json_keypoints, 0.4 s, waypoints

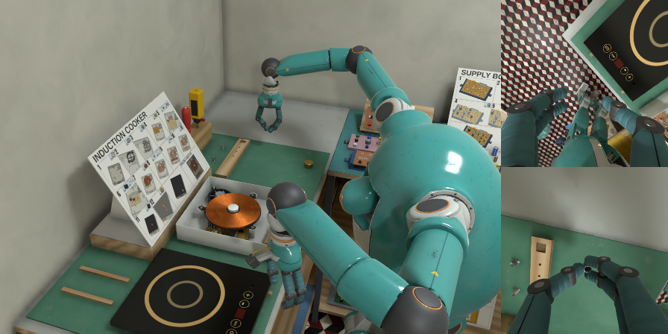R 402 -596 96, 1 -1 -100, -100 -2 -1, 0, tips 0 -9 145, 12 8 146, -12 7 146. L 345 293 200, 0 -1 -100, 50 -87 1, 51, tips 0 35 145, 12 -33 146, -12 -34 146. Base. Camera 366 1004 976, 5 -83 -55, -100 -7 1
{"right": {"points": [400.4, -594.8, 215.7, 412.0, -595.4, 95.9, 392.0, -595.8, 95.6], "thumb": [0.0, -9.0, 145.0], "index": [11.5, 8.3, 146.2], "middle": [-11.5, 7.0, 146.0]}, "left": {"points": [345.2, 294.2, 319.7, 362.7, 262.4, 200.0, 327.2, 323.8, 199.4], "thumb": [0.0, 34.6, 145.3], "index": [11.5, -33.3, 146.5], "middle": [-11.5, -33.5, 146.1]}, "base": [0.0, 0.0, 0.000]}

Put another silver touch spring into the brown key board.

{"right": {"points": [393.2, -507.1, 231.1, 402.4, -502.0, 111.1, 385.3, -512.4, 111.0], "thumb": [0.0, -5.4, 143.7], "index": [11.5, 6.0, 144.9], "middle": [-11.5, 4.8, 145.0]}, "left": {"points": [345.4, 294.2, 319.4, 362.9, 262.1, 199.7, 327.2, 323.9, 199.2], "thumb": [0.0, 34.0, 145.4], "index": [11.5, -33.7, 146.5], "middle": [-11.5, -33.3, 146.1]}}
